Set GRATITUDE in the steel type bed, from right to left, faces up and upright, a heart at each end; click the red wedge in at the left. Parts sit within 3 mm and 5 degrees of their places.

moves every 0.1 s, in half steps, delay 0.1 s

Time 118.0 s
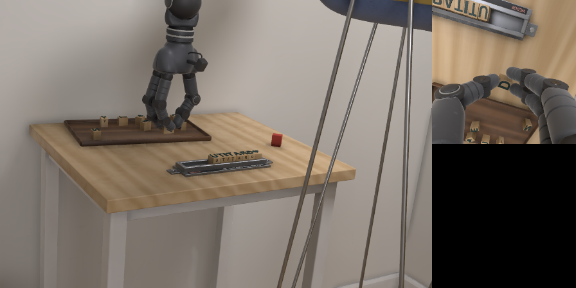C516 R481590605496600499421497439013t500481676i515513676m485520678e562461666

R540500465500588500500e517522498
R542502464500588500500
R538504466500586500500i500499500m500491497
R538506469500584500500
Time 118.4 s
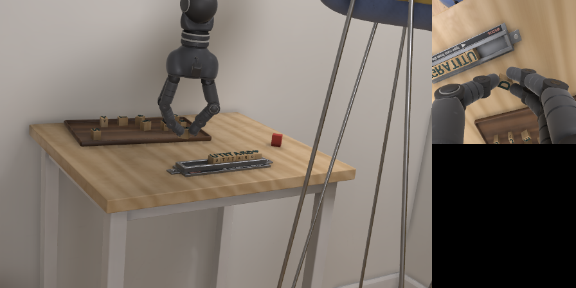C516 R490590597496600501400496500013t500481676i515513676m485520678e565466666

R538510469500576500500e511524494
R537512471500564500500e510518497
R532512476499542498500e510516497
R525510482499520498500
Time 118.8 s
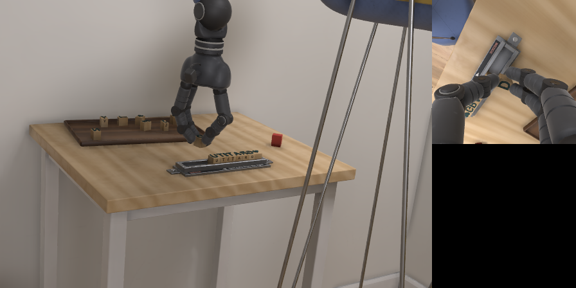C516 R498593591498600503415497553013t500481676i515512676m485520678e567471665

R512504489500508500500
hold
hold
R500504496
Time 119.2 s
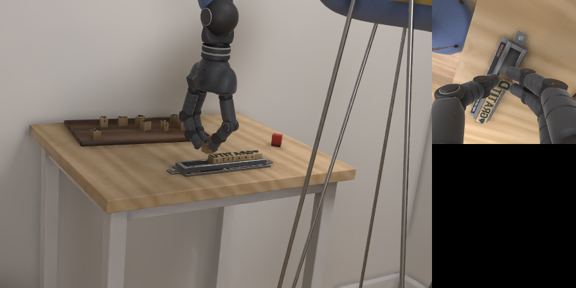C516 R501595589498600502421497561013t500481676i515512676m485520678e568473664

R500510496503498501500
R500516496
R501520497503498501500
R501522497
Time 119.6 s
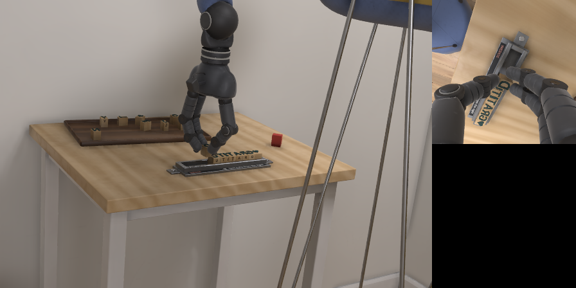C516 R501597589498600503421496561013t500481676i515512676m485520678e568475663

R501518497501500502500
R504512500
R507506501
R504502500
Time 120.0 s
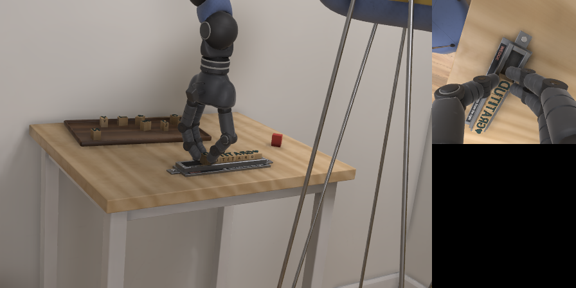C516 R501602589497600504420495560013t500481676i515512676m485520678e568477663

R501502497
hold
hold
hold
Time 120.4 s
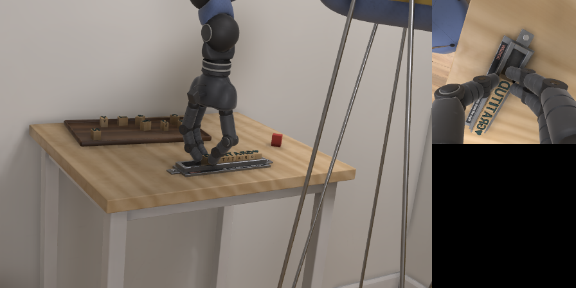C516 R501602589497600504420495560013t500481676i515512676m485520678e569478663

Rt500503500m500495499
Rt500501500m500500501
Rt500499500i500502500m500502500
Rt500498499i500503500m500503500
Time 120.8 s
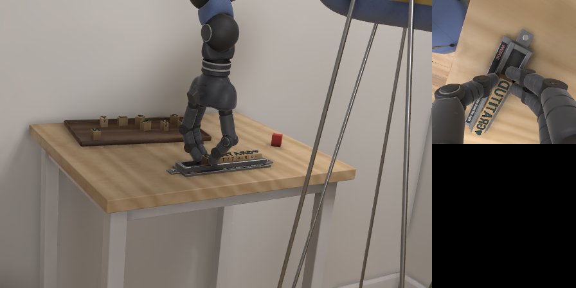C516 R501602589497600504420495560014t500480677i515512676m485520678e569478663

Rt500496499i500505500m500504499
Rm500504500
Rm500504500
Rt500499501i500506501m500501501
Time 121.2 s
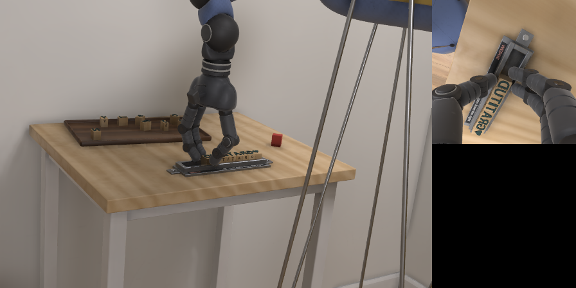C516 R501603589497600504420495560022t500476676i515516676m485524678e569478663

R501490497t500499501i500506501m500499500
R501478497i500506501m500499500
R494464506500494500500
R484452520500486500500
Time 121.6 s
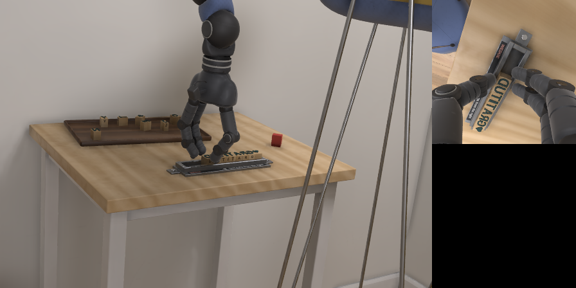C516 R501600589497600504420495560026t500475676i515522677m485524678e569477663

R472454540501468497500e505454518
R463470558500448496500e507456517
R457486568498436496500e510462515
R455494572499430498500e511468512
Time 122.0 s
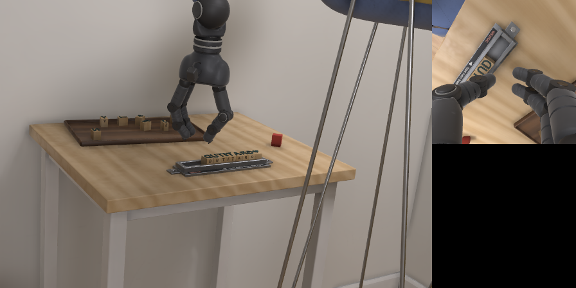C516 R495592600498600503406497535026t500475677i515523677m485524678e569469666

R452494571500428500500e506468511
R455498569499430498500
R455498572499430498500
R455496574500428500500
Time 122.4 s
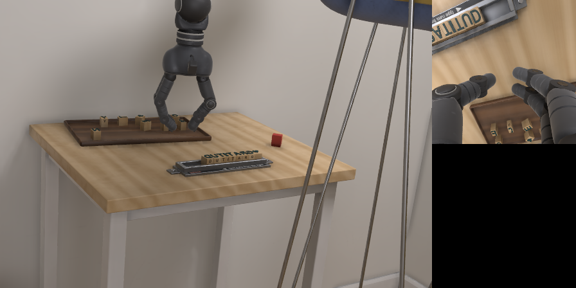C516 R485592616498600501402498482026t500475677i515523677m485524678e570462668

R455496574501430502500e491472505
R454498575498430501500
R454500575498428501500
R454502575501428502500
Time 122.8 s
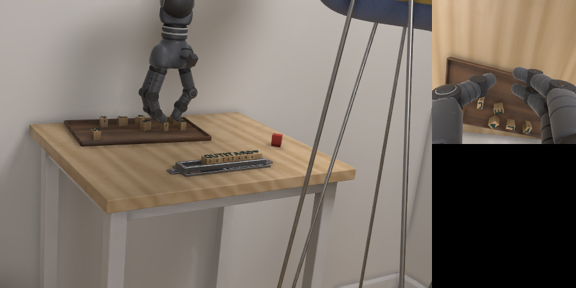C516 R475592633498600498424497435026t500475677i515523677m485524678e567457669

R455502569501438502500e470482495
R461506562501450502500e467486493
R467508549501464502500
R477508533501482502500
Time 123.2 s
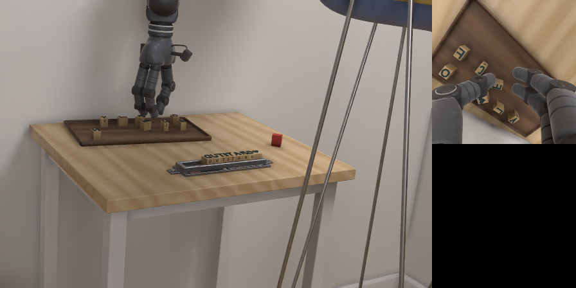C516 R467594648498600497458497409026t500475677i515523677m485524678e561453668

R489504517501494502500
R498500505
hold
hold
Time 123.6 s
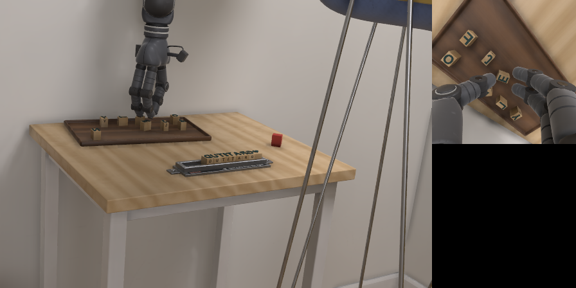C516 R464595652497600497463496407026t500475677i515523677m485524678e559453667

R499504498
R497512499
R497522499
R497526499
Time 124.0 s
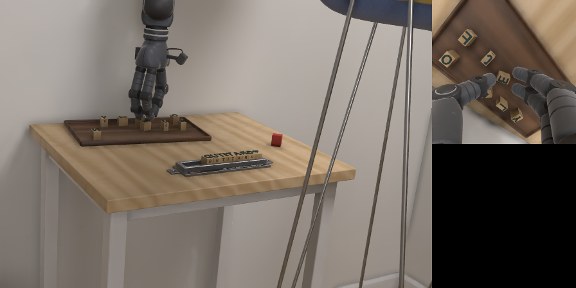C516 R464598652497600497462496407026t500475677i515523677m485524678e558454667

R501524497
R503516496
R503506496
hold
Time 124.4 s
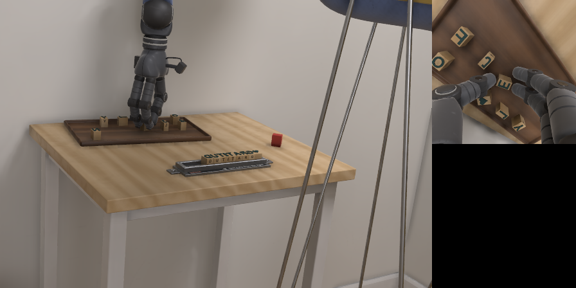C516 R464603652497600497462496407026t500475677i515523677m485524678e557457666

hold
Rt500504500i500497501m500496500
Rt500505500i500496501m500495500
Rt500505500m500495500
Rt500505500i500494500m500495500
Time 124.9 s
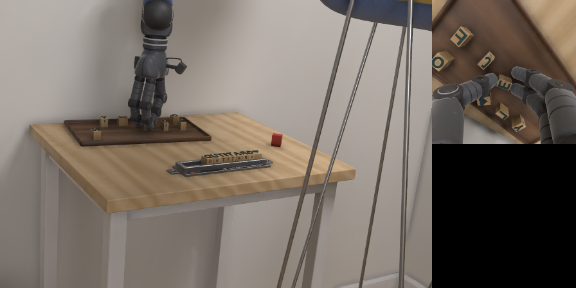C516 R464603652497600497462497407020t500479677i515521678m485521678e557458666

Rt500501499i500498499m500498499
Rt500503498i500497498m500496498
Rt500506497i500497498m500494497
Rt500507498i500496499
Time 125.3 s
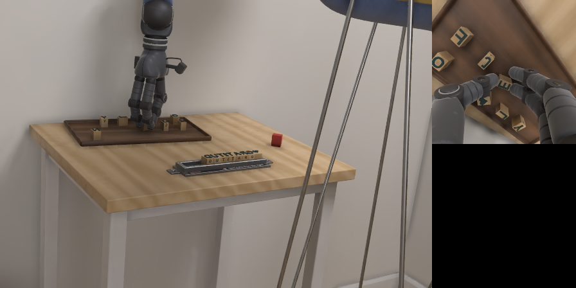C516 R464603652497600497462497407016t500480676i515517677m485520678e557458666

hold
R499484498m500493498
R502470495500502500500m500492498
R508450482500508500500t500506498
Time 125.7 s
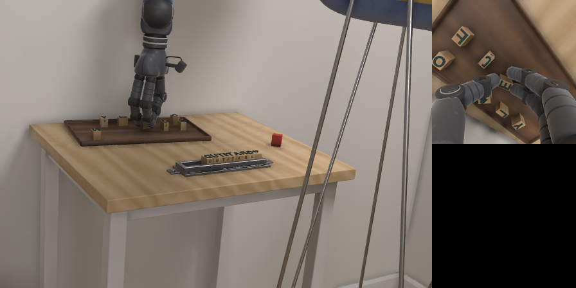C516 R464601652497600497462496407013t500482676i515513676m485521678e557457666

R519440467502518499500i500499500m500491498e517474511
R531450443502540499500
R541470424499560498500
R547488414499570498500
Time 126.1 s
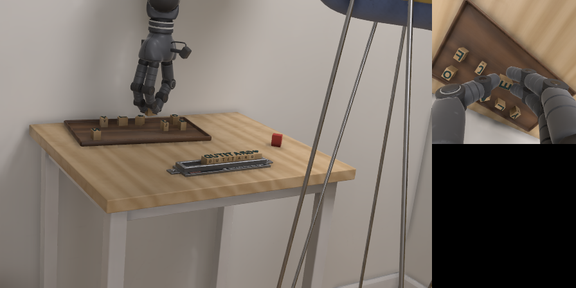C516 R468591643497600499443497418013t500482676i515513676m485521679e562453668

R545496415500572500500e523526501
R544500413500572500500e515526499
R543498416500572500500e512524498
R543498416500572500500
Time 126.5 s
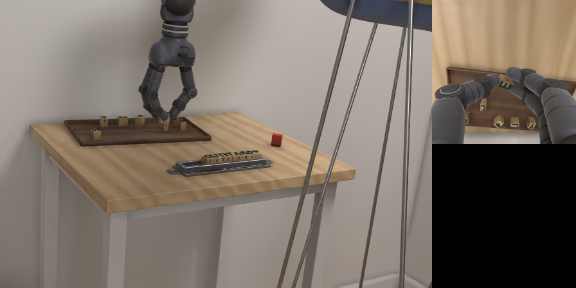C516 R477590625496600500409497458012t500482676i515512676m485521679e568458669

R542496417500572500500
R544498417499572498500
R542500418500572500500
R542504418500572500500e492532489
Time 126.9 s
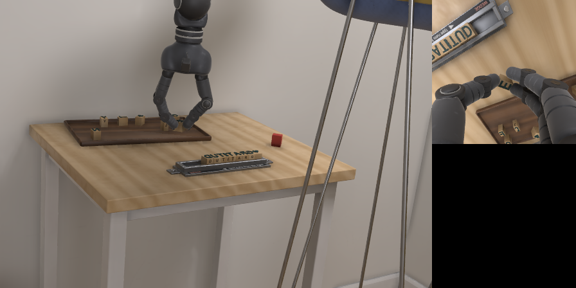C516 R486590608497600502401497511012t500482676i515512676m485521679e569464667

R542506421500570500500e489530488
R539512429500558500500e489530488
R533516439500544500500
R526516455499526498500
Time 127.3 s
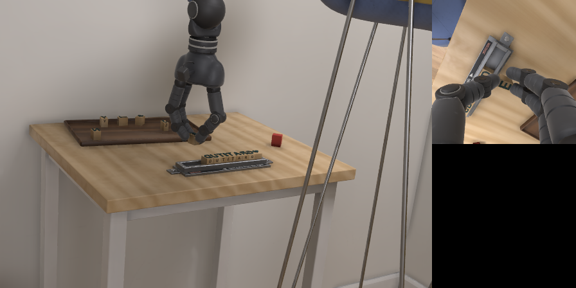C516 R495593592498600503416496554012t500482676i515512676m485521679e566471664

R518510470499512498500
R509506484
Rm500490497
hold
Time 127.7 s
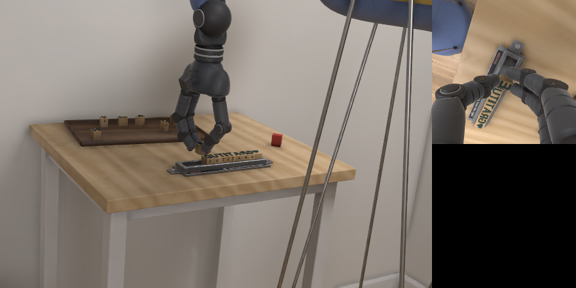C516 R497595587499600503421497561012t500482676i515512676m485521679e564475662

hold
R501502497
R502508499501498502500
R502514499504498503500
R501518497504498503500
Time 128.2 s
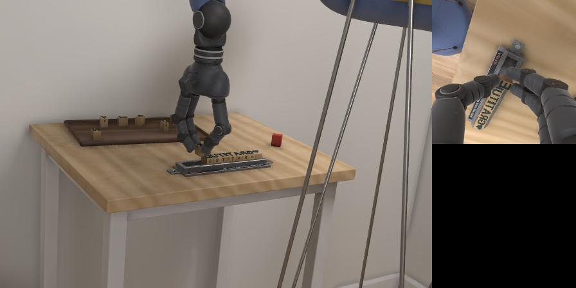C516 R497597587498600503421497561012t500482676i515512676m485521679e564476662

R502520495
R501516497
R504512500
R505506502
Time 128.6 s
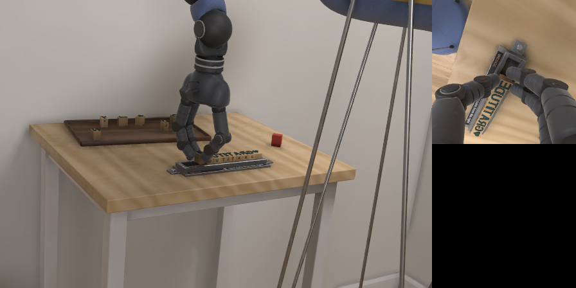C516 R498601587497600505420495560012t500482676i515512676m485521679e564479661

R504502500
R501502497
hold
hold
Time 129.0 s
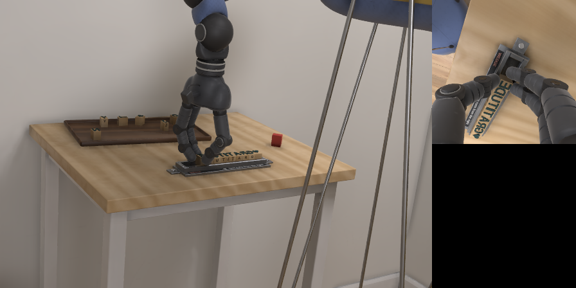C516 R498602587497600505420495560012t500482676i515512676m485521679e565479661

R501498497
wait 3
Rt500504499m500489496
hold
hold
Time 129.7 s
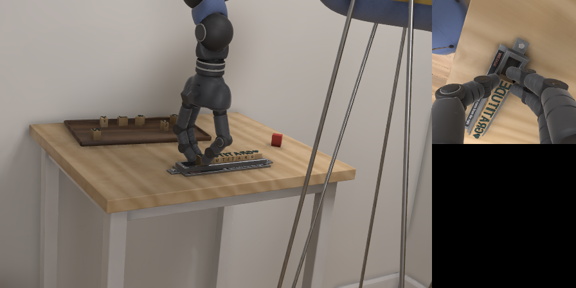C516 R498602587497600505420495560012t500482676i515512676m485521679e565479661

R501496497
Rm500491497
R499498498t500503499m500496499
R498500496t500499500m500501500
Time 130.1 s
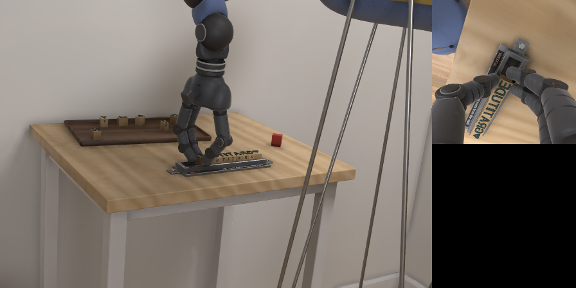C516 R498602587497600505420495560013t500481676i515512676m485520678e565479661

Rt500498500i500502500m500502500
Rt500497500i500504500m500503500
Rt500496500i500505500m500504500
Ri500505500m500504500
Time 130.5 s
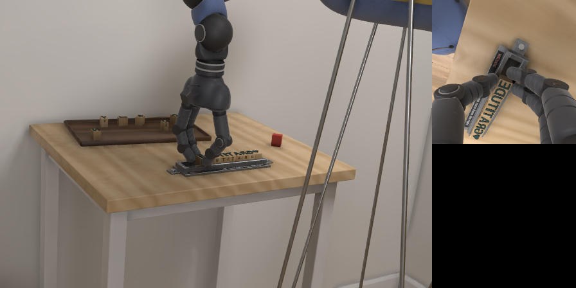C516 R498602587497600505420495560017t500479676i515514676m485522678e565479661

Ri500505501
Rt500498500i500505501m500499500
R501490497i500505501
R501476497i500504501
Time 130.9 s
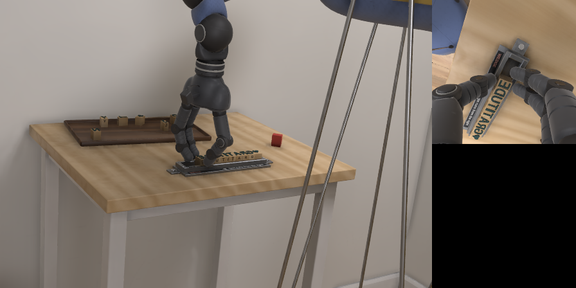C516 R498602587497600505420495560025t500476677i515520677m485526678e565479661

R491458514500502504500
R480448538503508510500
R466456564503520519500
R452476585503530530500e597474532
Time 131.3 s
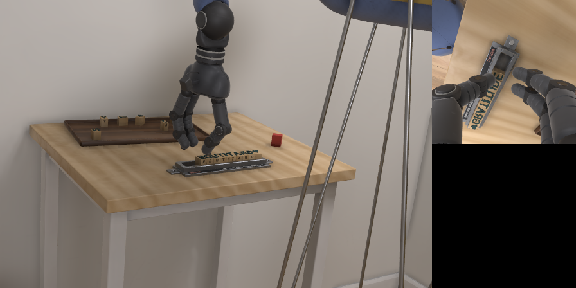C516 R496595591494600506422491562027t500475677i515523678m485524678e568475664

R446490599501536540500i500501500e618482525
R446496602500536543500e627490521
R446498602497536545500e624496511
R446498602495536546500e616498506
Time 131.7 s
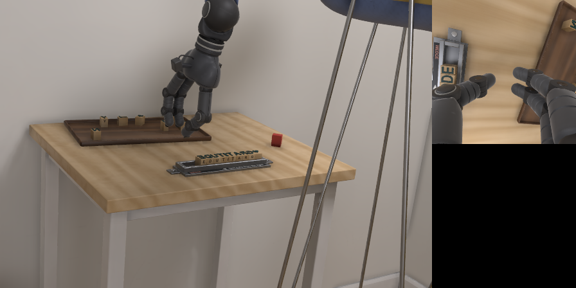C516 R485592612471595511444474578027t500475677i515524678m485524678e589471668

R444498603493534547500e603500502
R445500604490534549500e588508496
R446502606488532550500e570516492
R447502605485530549500e551522489
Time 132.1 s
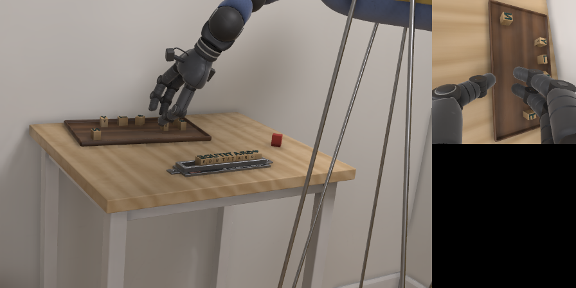C516 R472592634447583518476465591027t500475677i515524678m485524678e607471668

R450506597486524546500e532528487
R455510585489518538500e511532487
R465512566494512526500e499528489
R477510542499506514500
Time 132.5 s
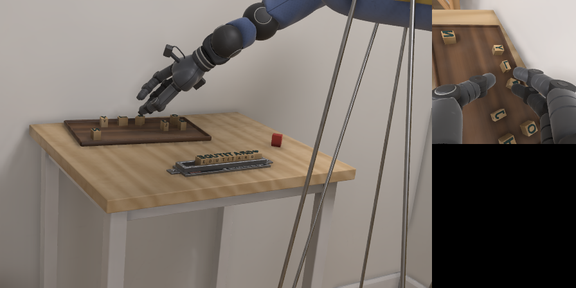C516 R462593656428566522503471596027t500475677i515524678m485524678e614476666

R488508520
R497502506499502503500
R500498500
hold
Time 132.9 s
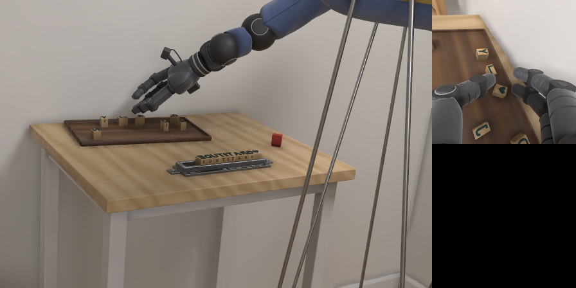C516 R458595663425562523507473596027t500475677i515524678m485524678e613479665

hold
hold
R500504500
R499512503
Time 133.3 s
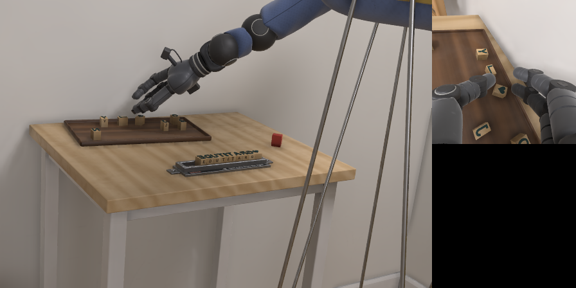C516 R458595663425562523508473596027t500475677i515524678m485524678e613479665

R499520503
R501526502502498499500
R502524499
R501518497
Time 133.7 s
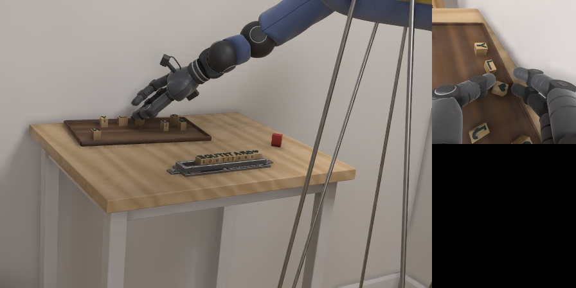C516 R458600664425562523507472596027t500475677i515524678m485524678e611481664

R500508496
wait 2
Rt500504500i500496500m500495500
Rt500505500i500495500m500494500
Rt500505500m500494500
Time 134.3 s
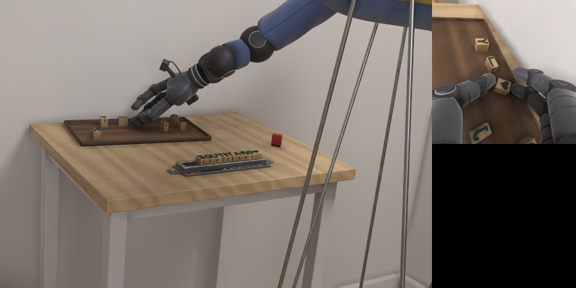C516 R458602664425562523507472596026t500475677i515524678m485523678e610483664

Rt500505500i500495500m500494500
Rt500499500i500495500m500499499
Rt500502499i500499500m500497499
Rt500505498i500499499m500495498
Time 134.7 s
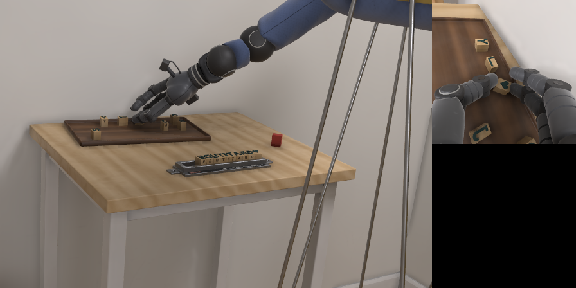C516 R458602664425562523507472596017t500479677i515518678m485519679e610483664

Rt500509497i500498498m500493498
R501494497i500497498m500492497
R501482497i500497499
R502468495m500491497e506482508
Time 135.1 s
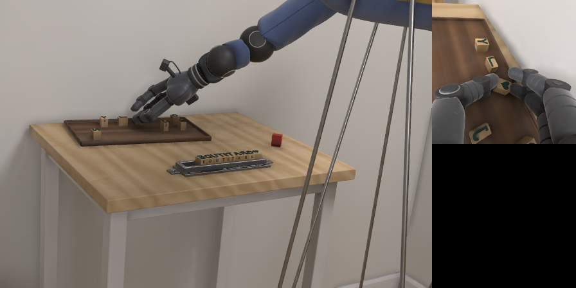C516 R458602664425562523507472596015t500480676i515515676m485520679e610483664

R511448478500496500500e517470511
R522438456500492500500e529464512
R538448427501480502500e540468508
R551472400500470500500e543476504
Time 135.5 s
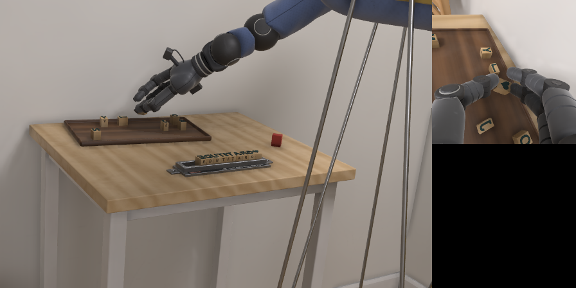C516 R460593660424562521504472596014t500481676i515513676m485520679e615477666

R560490387498464501500e541482501
R559496385498462501500e536486499
R559498385498462501500e531488499
R560500384498460501500e527488499
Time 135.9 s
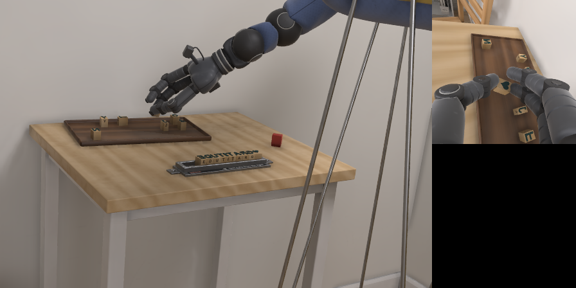C516 R471589637421562503482472594014t500481676i515513676m485520679e623472666

R559498385500460500500e522490499
R560500384500462500500e516492500
R559504385498462501500
R558506387497462499500
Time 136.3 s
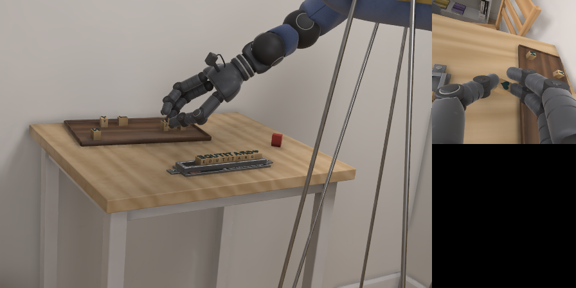C516 R483589612423562482457471586014t500481676i515513676m485520679e628470666

R551512400497468499500
R543520416500476500500
R530520441500486500500e491514496
R518516461
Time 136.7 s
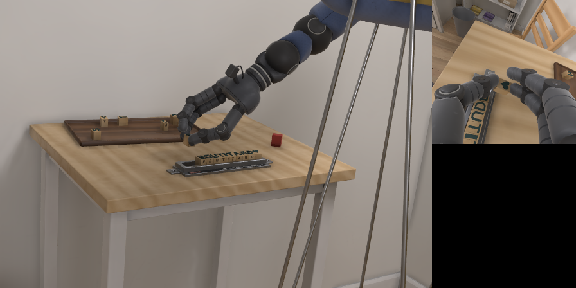C516 R494592591429562465439472574014t500481676i515513676m485520679e629473665

R508508480
R504502491500498500500
R501498497500498500500
hold
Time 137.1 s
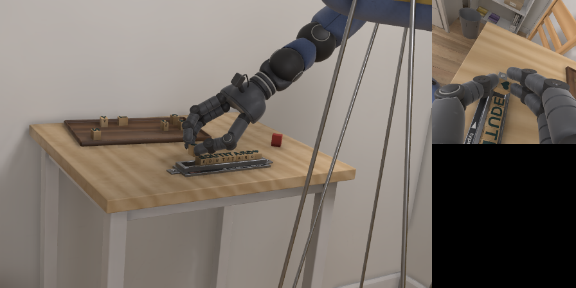C516 R496595586430562463437472572014t500481676i515513676m485520679e628474664

R501498497
R500502500
R499506503502500499500
R499512503504498500500
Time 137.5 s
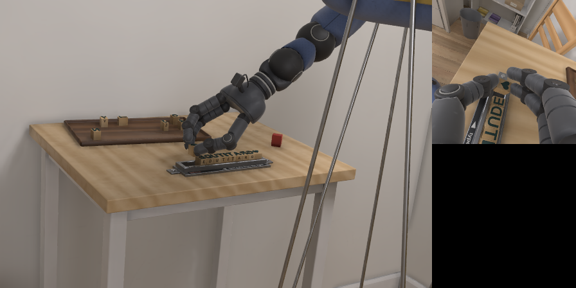C516 R496595586431562463437472572014t500481676i515513676m485520679e628474664

R499518503506498499500
R501520502
R500516500
R504510498
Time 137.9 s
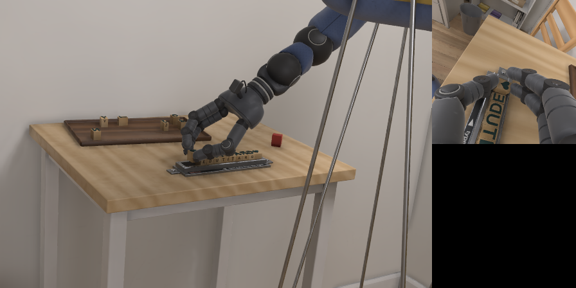C516 R496599587431563464436471571014t500481676i515513676m485520679e626476664

R504506500
R504504500
R501504497
hold
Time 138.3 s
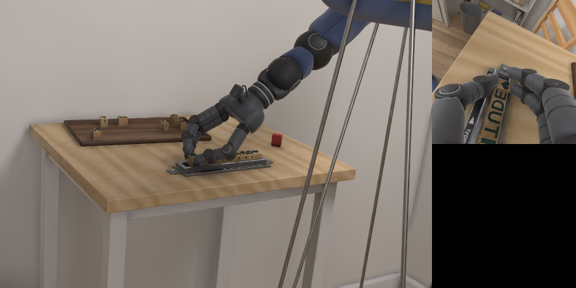C516 R496601587431563464436471571014t500481676i515513676m485520679e626477664

hold
hold
Rt500503499m500495498
Rt500501500m500499500
Rt500498500i500502500m500502500
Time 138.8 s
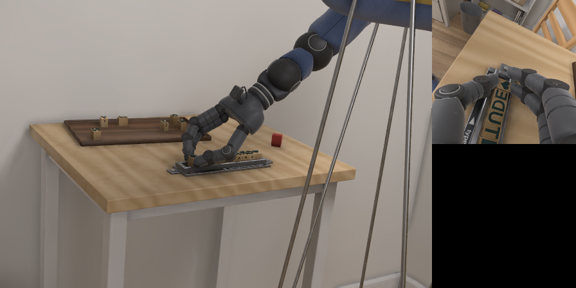C516 R496602587431563464436471571014t500480676i515513676m485520679e626477664

Rt500497500i500503500m500503500
Rt500496500i500505500m500504500
Rt500493500i500509501m500507500
Ri500509501m500505499
